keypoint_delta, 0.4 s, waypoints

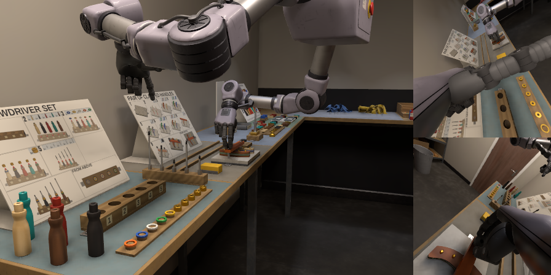R 87 267 1353, 0 100 0, -29 0 -96, 22, tips 15 26 124, 22 63 126, 5 64 125, -12 43 55, -28 40 51. L -171 74 921, 0 99 -17, -2 -17 -98, 76, tips 122 -1 32, 30 -143 97, 5 -40 64, -11 -38 59, -27 -36 55. Base. Camera 1196, 0 18 98, 100 0 0

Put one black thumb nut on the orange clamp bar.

R500504500496499487504499513t502518495i499491497m500492497r500500500l500500500 L500501501500500504500498495t500500500i500500500m500500501r500501500l500501501 B500500500
